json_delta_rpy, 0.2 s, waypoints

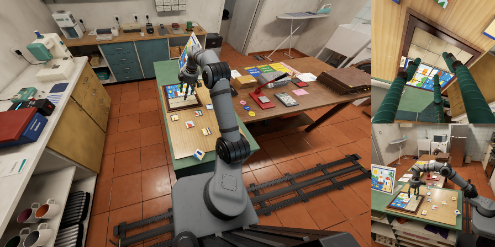R 708 29 78, 18 11 -98, -94 31 -13, 70. Base. Head -10 52. Camera 14 156 646, 60 -11 -79, -18 -98 0

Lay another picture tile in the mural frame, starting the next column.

{"arm": {"position": {"x": -33.8, "y": -47.5, "z": -2.6}, "rotation": {"roll": 0.2, "pitch": 1.7, "yaw": 16.5}}, "base": {"forward": 0.0, "left": 0.1, "turn_left": 0.0}, "head": {"pan": -0.1, "tilt": 0.0}}
